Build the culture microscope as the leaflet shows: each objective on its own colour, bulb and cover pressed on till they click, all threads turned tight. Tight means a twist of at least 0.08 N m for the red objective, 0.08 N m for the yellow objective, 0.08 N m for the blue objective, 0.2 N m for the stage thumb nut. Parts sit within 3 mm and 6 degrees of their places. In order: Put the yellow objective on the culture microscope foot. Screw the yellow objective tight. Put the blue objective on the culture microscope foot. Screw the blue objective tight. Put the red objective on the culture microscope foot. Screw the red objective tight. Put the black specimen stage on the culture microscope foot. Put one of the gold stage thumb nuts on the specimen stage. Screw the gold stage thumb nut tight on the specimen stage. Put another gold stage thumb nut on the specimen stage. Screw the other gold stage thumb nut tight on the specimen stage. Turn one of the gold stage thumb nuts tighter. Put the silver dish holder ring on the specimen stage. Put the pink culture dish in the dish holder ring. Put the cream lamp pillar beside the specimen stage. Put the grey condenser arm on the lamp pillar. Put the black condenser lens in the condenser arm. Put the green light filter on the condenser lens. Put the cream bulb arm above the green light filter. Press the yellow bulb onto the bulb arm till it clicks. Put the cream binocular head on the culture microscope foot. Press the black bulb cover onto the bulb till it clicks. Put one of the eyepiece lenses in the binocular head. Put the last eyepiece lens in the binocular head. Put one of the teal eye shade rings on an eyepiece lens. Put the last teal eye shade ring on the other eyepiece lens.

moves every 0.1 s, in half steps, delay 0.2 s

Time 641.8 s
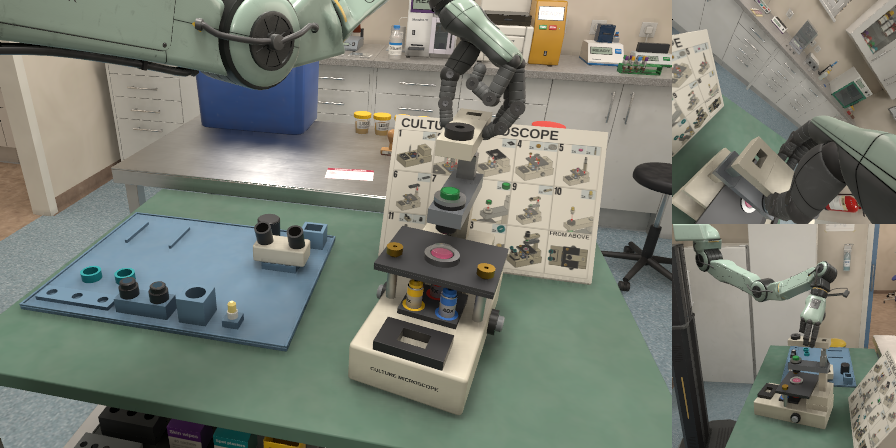C528 R550560439483597486592511461044t519519649i531583650m508583650r487551568e475526395

R499508498497500499500
R500508500
R498508501
R498508501
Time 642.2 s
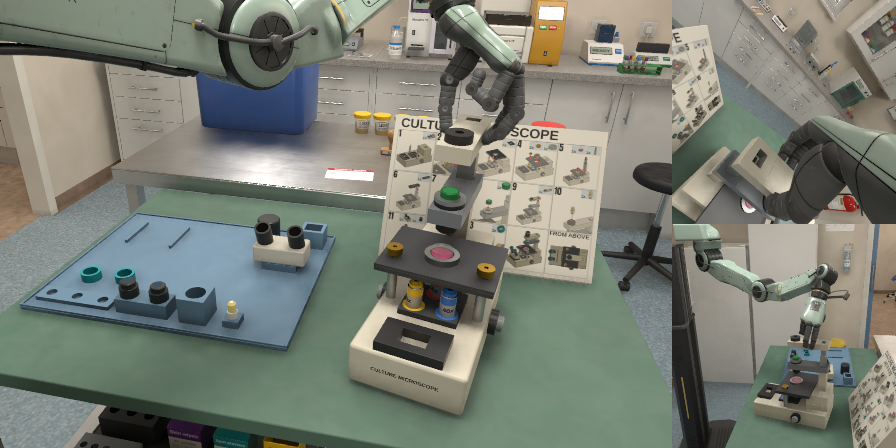C528 R551562439483597484592510461044t519519649i531583650m508583650r487551568e475526395

R499510498
R499510498t504534492
R500512500
R499510503
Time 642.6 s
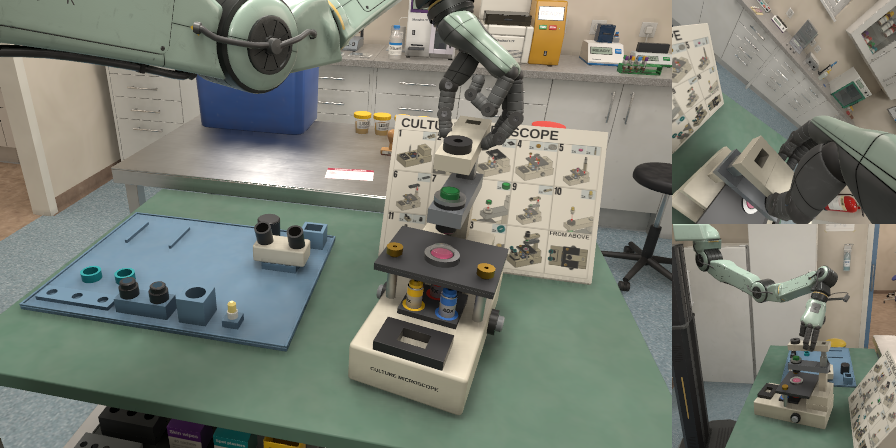C528 R550564439483597484592510461044t518520649i531583650m508583650r487551568e475527395

R498510501
R499508498
R499510498
R500512500
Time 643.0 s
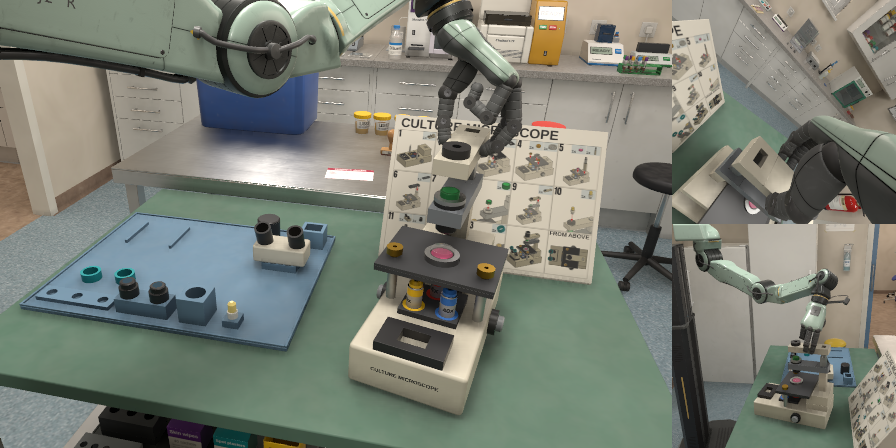C528 R550567439483597484592510461044t519519649i531583650m508583650r487551568e474528395

R501514502
R500510500
R498504501
hold
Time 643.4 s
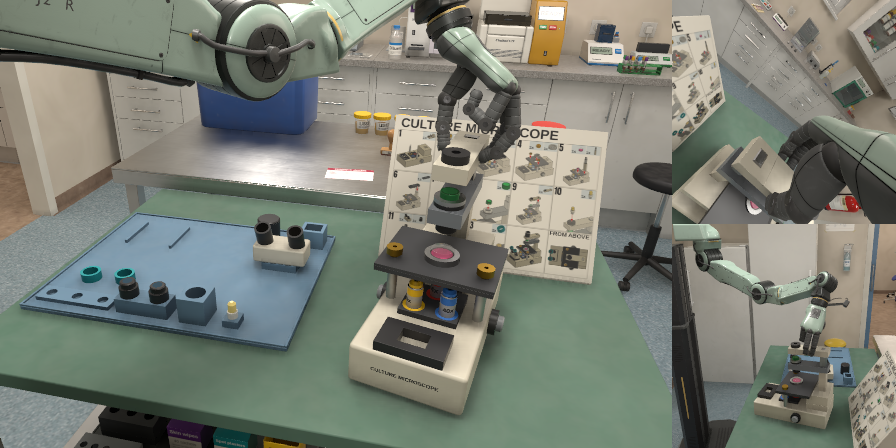C528 R551569439483597484592510461044t519519649i531583650m508582650r487551568e474529394

hold
R500500500t502526495i499486497m500487495
Rt501509499i500495499m500495499
Rt500499500i500501500m499500500
Rm500501500
Ri500501500m500501500
Rt500500499i500501500m500501500
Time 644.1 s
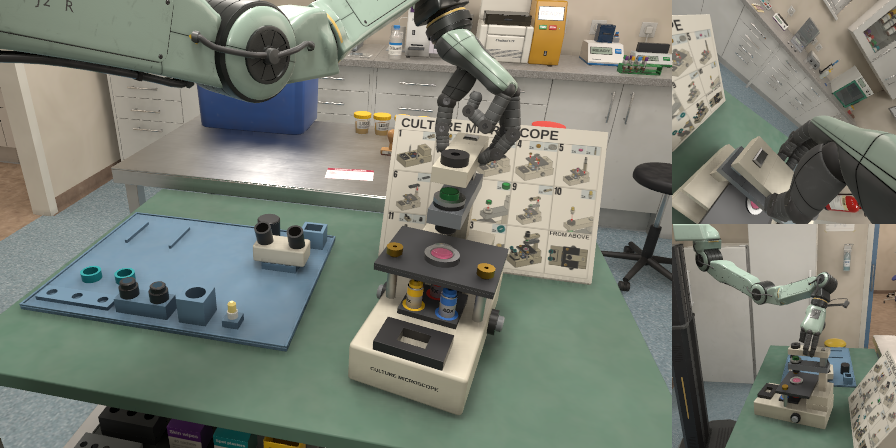C528 R551570439483597484592510461048t519517649i531584650m508583650r487551568e474530394

Rt500498500i500503500m500503500
Rt500495500i500509500m500509500r500499503
Rt500494500i500511499m500513499r500498507
Rt500498500m500509499r500497508
Rt500501500r500499507
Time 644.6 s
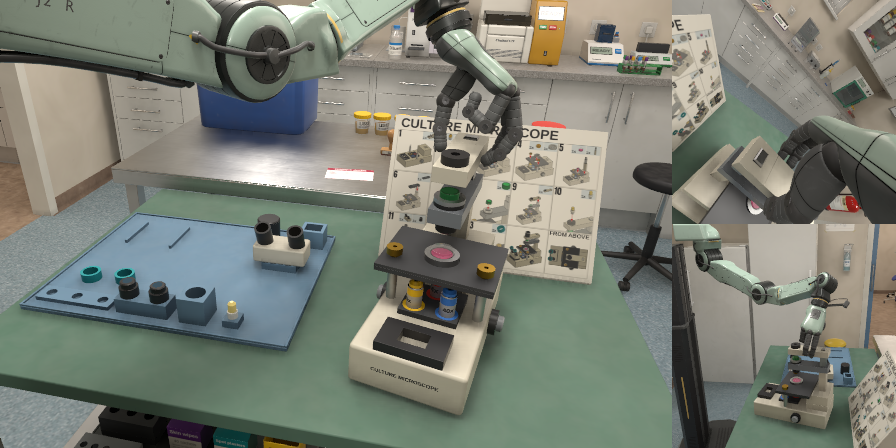C528 R550570439483597484592510461058t519514649i531591650m508591650r487551569e474529394

Rt500503500i500501500r500499505
R500496500t500503500r500500503
R500480500
R499462498r500500501
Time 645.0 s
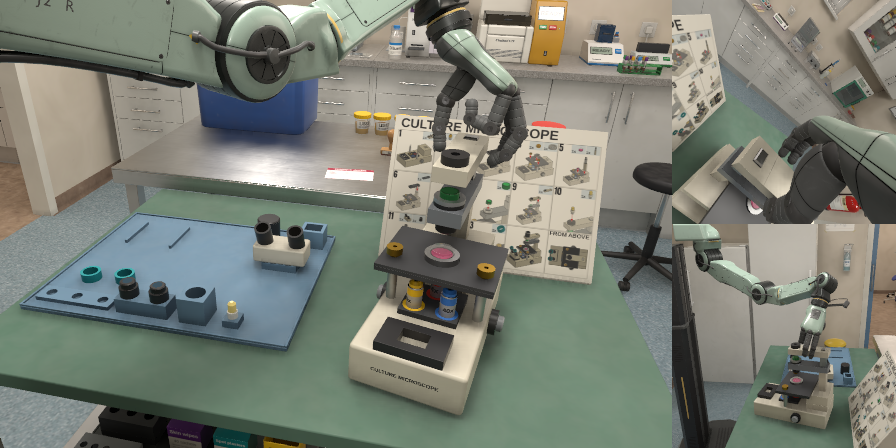C528 R550570439483597484592510461064t519514648i531597650m508597650r487548578e474529394

R499458498
R499464498
R500478500
R500492500
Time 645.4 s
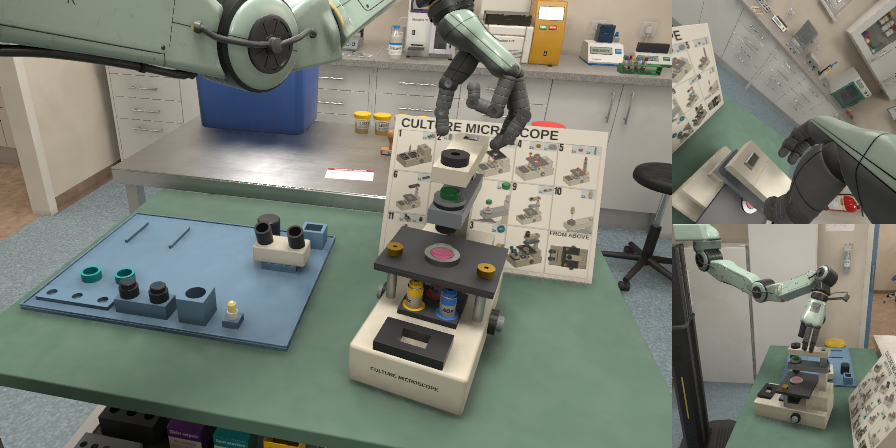C528 R550563439483597484592510461063t519515648i531597650m508597650r487548580e475527395

hold
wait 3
Rt500497501i499504502m500494498
Rt500489502i495514502m499479487
Rt500480500i493522500m499464467
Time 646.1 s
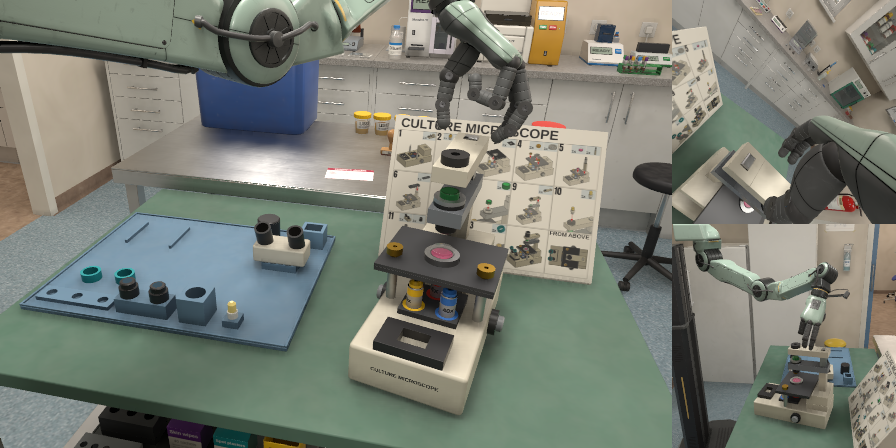C528 R550561439483597484592510461063t519515648i531597650m508597650r487548580e475526395

Rt500477498i491521497m500465452
Ri493513497m503482460
Rm501493477
Rm500498490
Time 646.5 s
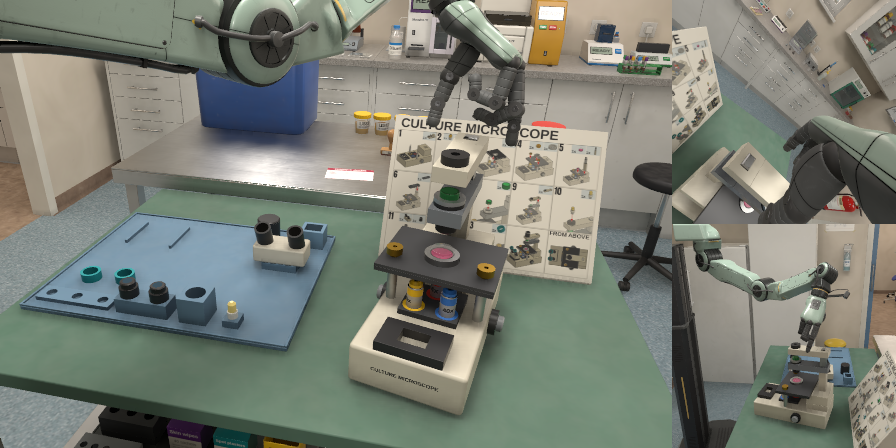C528 R550561439483597484592510461075t519495649i523620650m507559614r487548580e475526395

hold
hold
hold
R491482505500496500500t500501501i500498501
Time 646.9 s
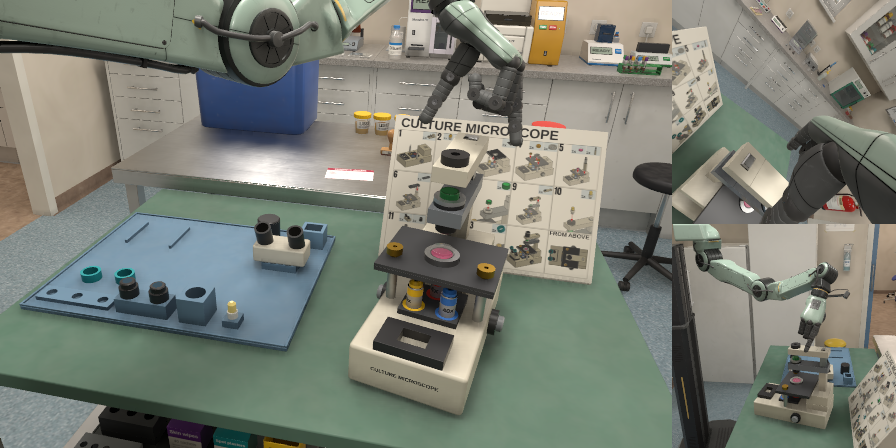C528 R550561439483597484592510461081t519487648i520623649m508552590r487548580e475526395

R483466511502492499500t500504501i500494501
R467468524504482498500t500508501i500491501
R452482534505470497500t500510501i500491500
R442496540506464494500t501509501i500491500
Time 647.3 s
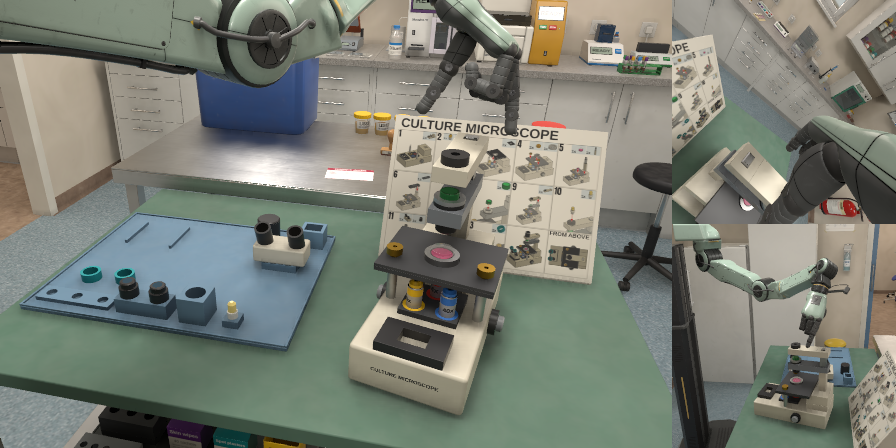C528 R548556440484597484593510466076t519490648i520618650m508552590r487548580e474526396

R439508539506464494500t501506500i500490500
R433522531507464496500t500504499i500490500
R427534520508464498500t500503498i500490500
R420548504506468499500t500507500i500490500
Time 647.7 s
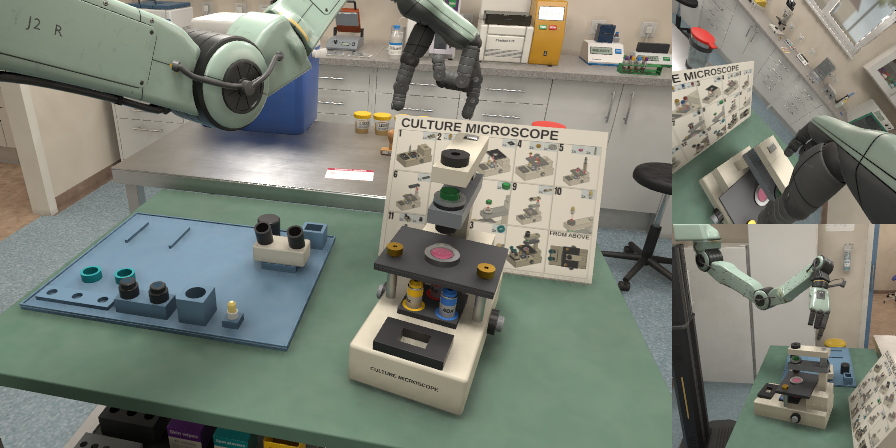C528 R536556449492599486599507492058t520501650i520605650m508552590r487548580e466538397

R416556490506470499500t500509500i500489500
R413562481504472500500t500510500i500489500
R413564476505476502500t499510500i500489500
R415566472505478502500t500510500i500494500
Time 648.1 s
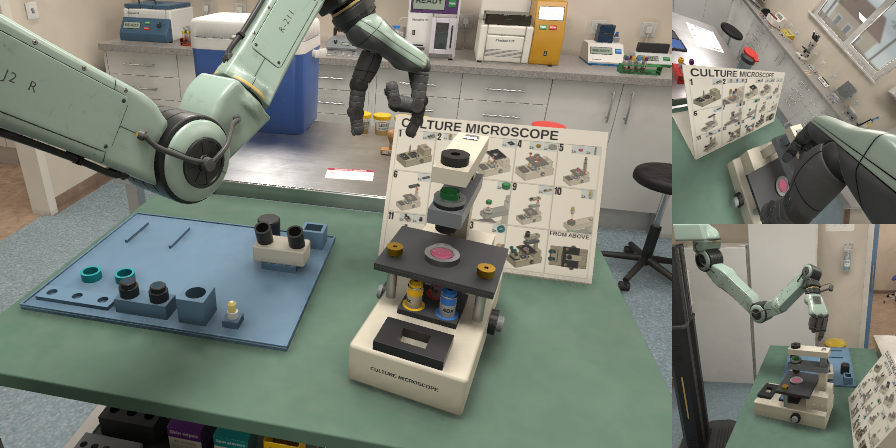C528 R518567449497599490598505517043t520509649i520592650m508552590r487548580e455558391

R418566469503478501500t500510500i500495500
R420566468503478501500t500510500
R420568468504480503500t500506500
R419568466504480503500t500506498i501492498m500500499r500500499
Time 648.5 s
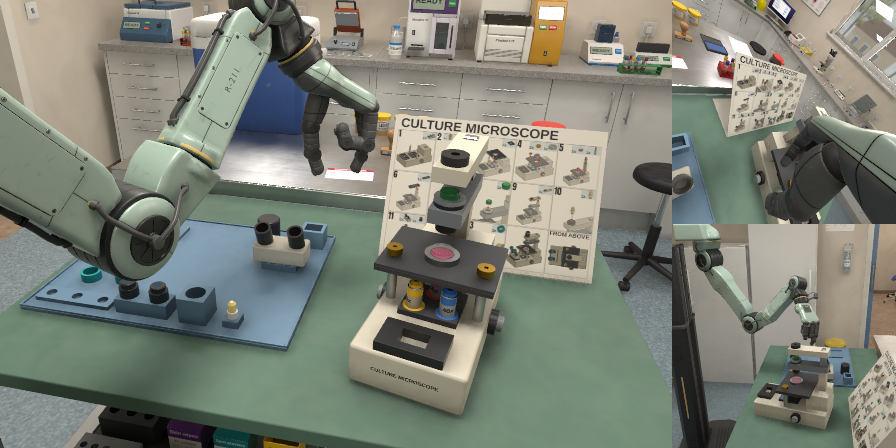C528 R500581443500600493594503534026t519522649i520583650m508552589r487548580e442576378

R418568464504480503500t500501500i500499500m500501500r500501500
R420566463504482500500t500503500i500502500r500500501
R422566464504482500500t501509499i501494499m500500499r500500499
R424570463504482503500t500503500i500501500m500500501r500499500
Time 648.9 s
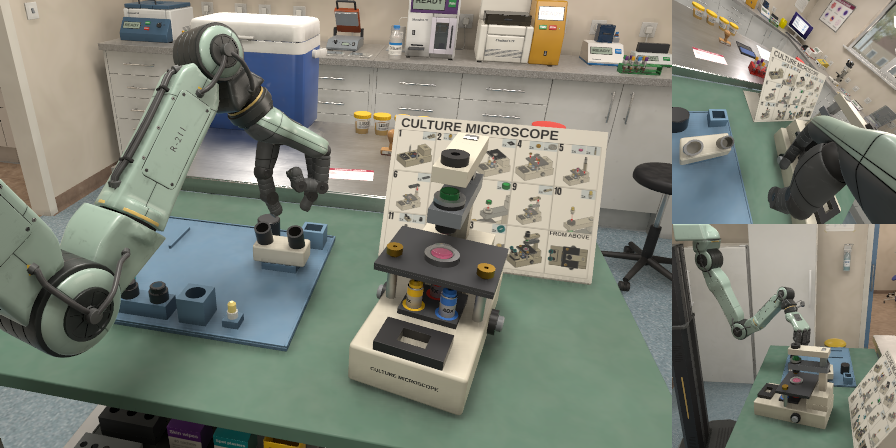C528 R482596436500600496587502548019t519528648i520579650m508553589r487549579e429590362

R425572465504482503500m500500501
R437574470503486501500r500500501
R449576477503490501500
R470562486501492502500
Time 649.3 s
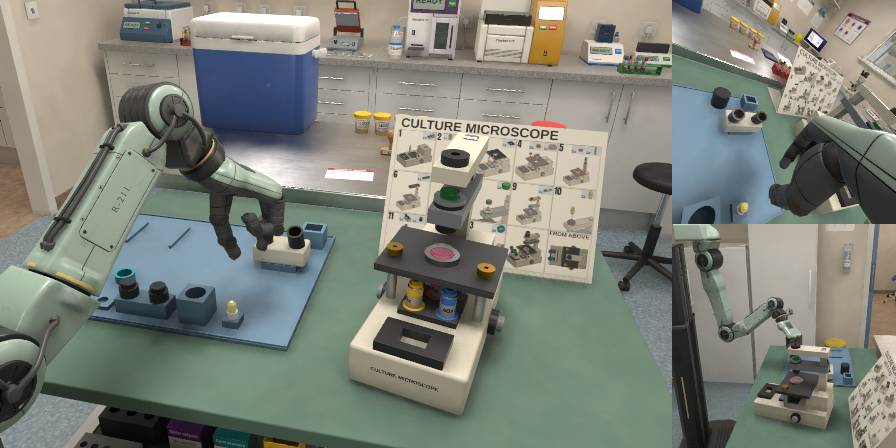C528 R465611428501600499580500560016t520532649i521580650m508553590r487548580e416597342

R487544493501496502500
R496524497
hold
hold
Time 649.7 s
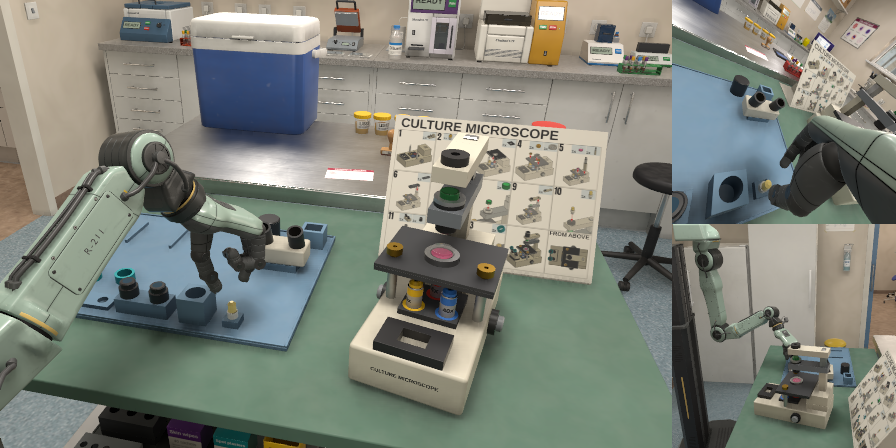C528 R460623425500600500577500563017t520531649i520581650m508553590r487548580e411599329

hold
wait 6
R503500501
hold
hold
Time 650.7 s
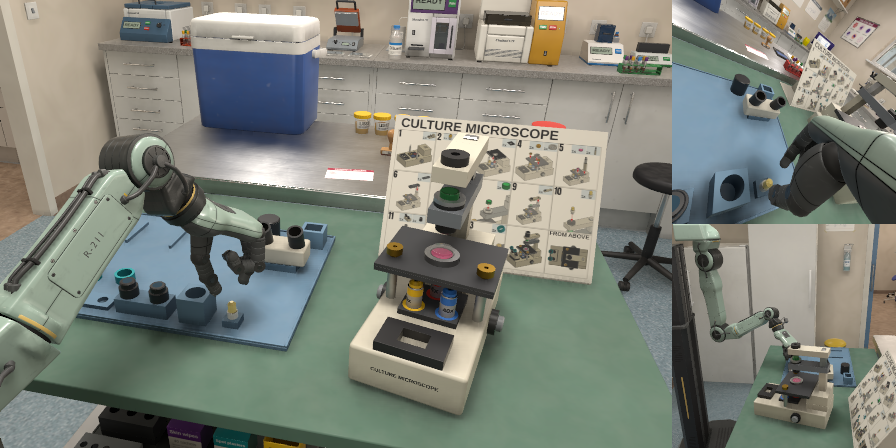C528 R460623425500600500577500563017t520531649i520581650m508553590r487548580e411599329

hold
R500514500
R500528500
R499532498
R500530500t500503500i500499500
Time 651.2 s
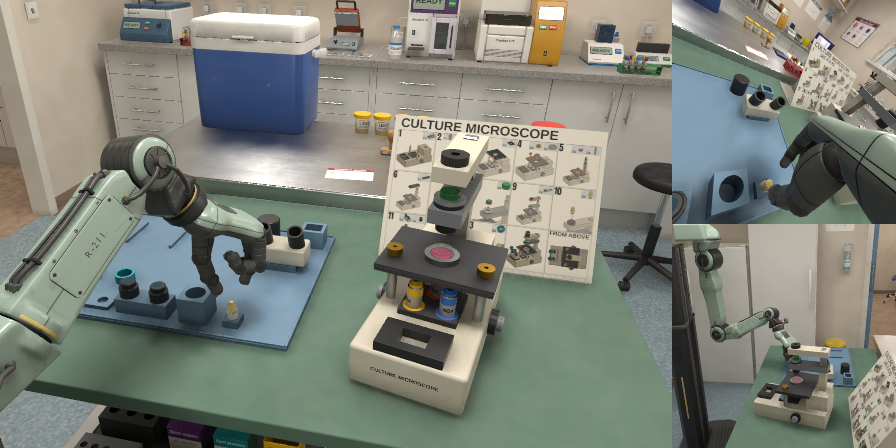C528 R460624425500600500577500563017t520531649i520581650m508553590r487548580e411599328

R500528500t500506500i500496500
R500526500i500496500
R500522500t500505500i500495500
R500518500t500504500i501495500
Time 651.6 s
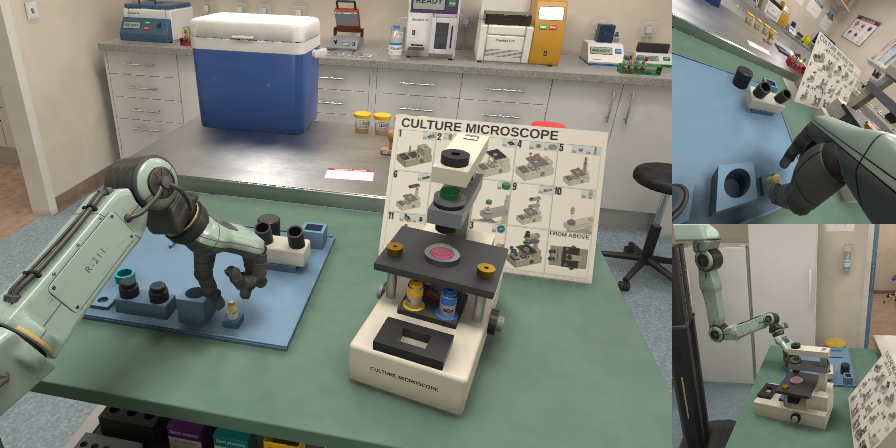C528 R460631425500600500577500563013t520534649i521580650m508553590r487548580e410599326

Rt500504500i501495500
R500502500t500504500i501495500
Rt499504500i500496500
Rt499500500
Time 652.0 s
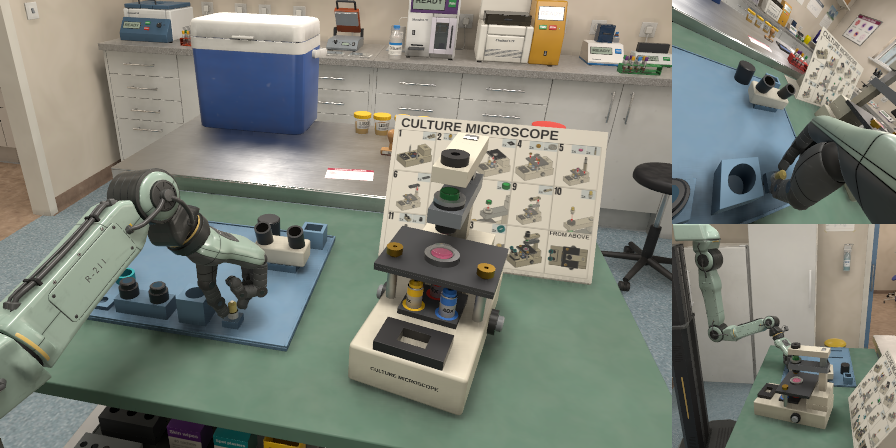C528 R460635425500600500577500563004t520540649i521573650m508553590r487548580e409599325

Rt500504499i500497499m500500499r500500499
Rt501508497i501493497m500500496r500500497
Rt501511497i501491497r500500496
Rt501510497m500500496r500500496
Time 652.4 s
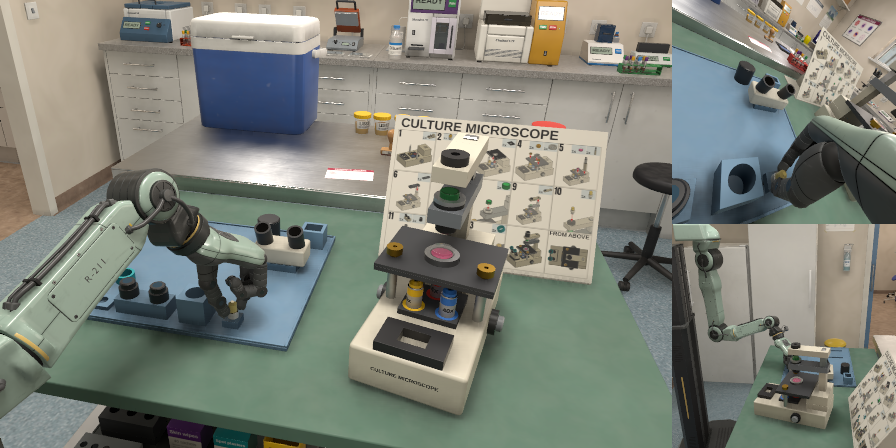C528 R460635425500600500577500563002t519540649i521571650m508553590r487548580e409599325

Rm500500496r500500496
Rm500500496r500500497
R500496500m500500496r500500497
R500482500m500500496r500501497
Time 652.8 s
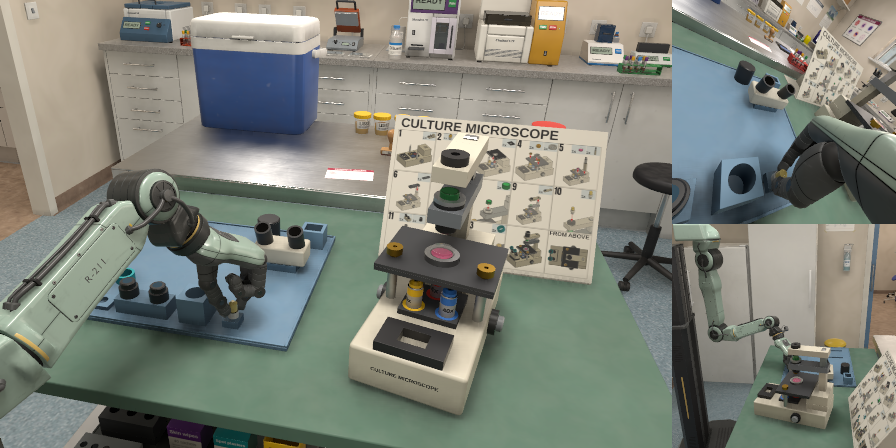C528 R460635425500600500577500563000t520542648i521570650m508553584r487548575e409599325

R502462499
R506442499m500500497r500501497
R512426501m500500497r500501497
R525412500
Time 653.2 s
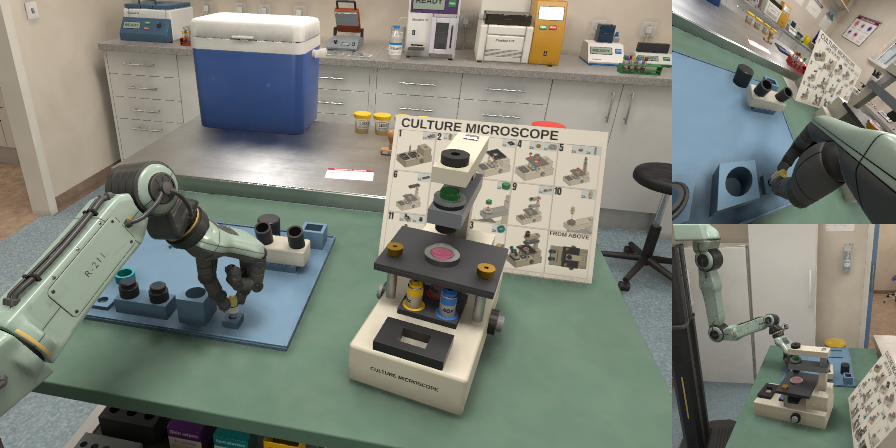C528 R460631425500600500577500563000t520542648i521570650m508553580r487549571e410599326

R538404500500500500500m500501498r500502499
R552404500
R559408500
R565412499500502500500
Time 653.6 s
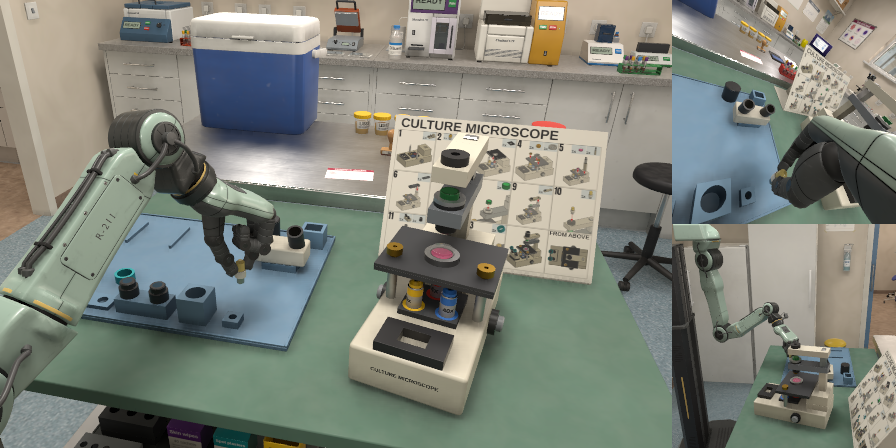C528 R465613425500600501577499563001t520542648i521570650m508554576r487551568e414599335

R570416499
R574420499
R579424499501502497500
R580428498
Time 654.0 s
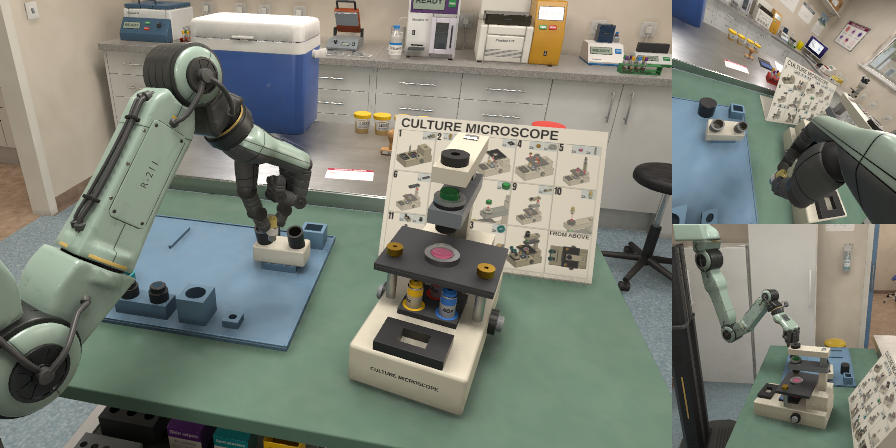C528 R479593425500600501578499563001t520542648i521570650m508554576r487552568e425595349

R585432498
R589436498502502499500
R590442500
R592444499501502497500
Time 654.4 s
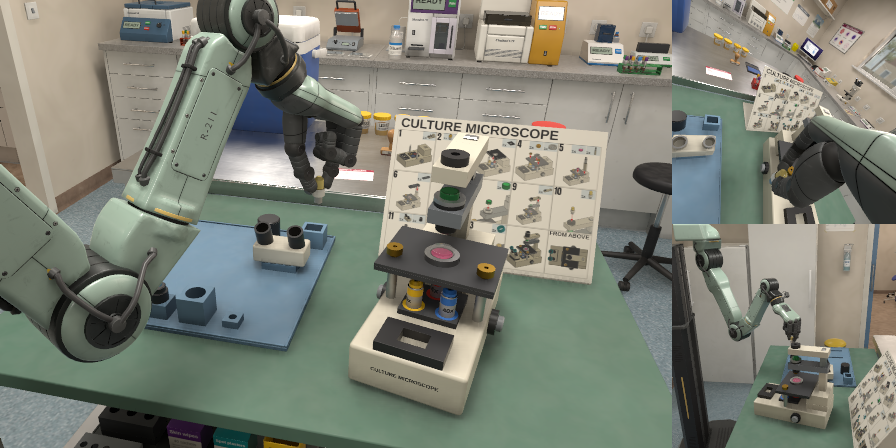C528 R497577425501600502578498562001t520542648i521570650m508554576r487552568e441587360

R594446498
R594448498502502499500
R596452497504502498500
R592458499503502496500
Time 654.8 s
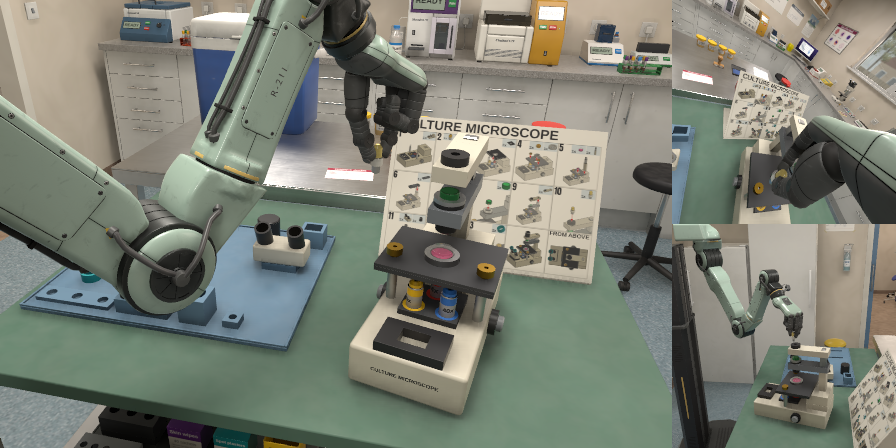C528 R518565424501600502579498561001t520542648i521570650m508554576r487552568e457576366

R583466499
R559484500
R535502502
R514508501
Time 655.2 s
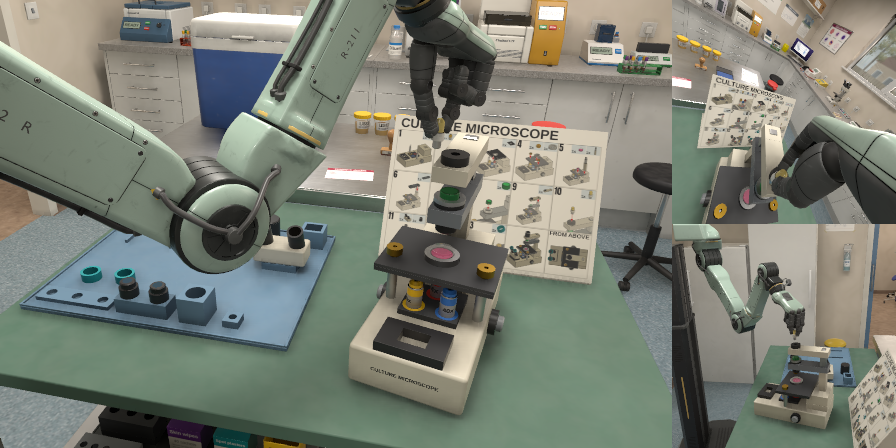C528 R538555424502600503580497560001t520542648i521570650m508554576r487552568e471565368

hold
R497502499502502499500
R498500501
hold
